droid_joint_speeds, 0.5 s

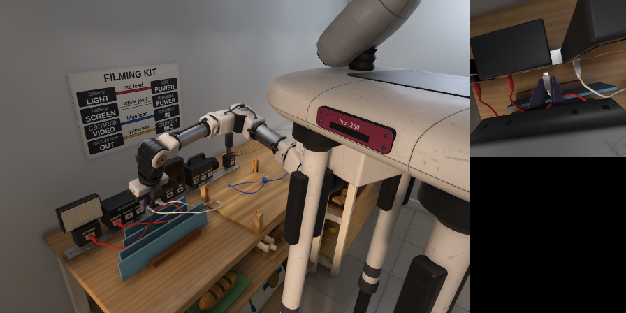R joints -8 104 -90 110 82 -88 94, 521 448 86, 34 14 -93, 42 -91 2, 12. Torso joints 549. Base. Camera -280 520 606, 82 -40 -42, -43 -90 1

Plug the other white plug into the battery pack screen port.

[-0.03, -0.05, -0.11, 0.01, -0.12, 0.06, 0.06, 1.00, 0.002, 0.000, 0.000, 0.000]
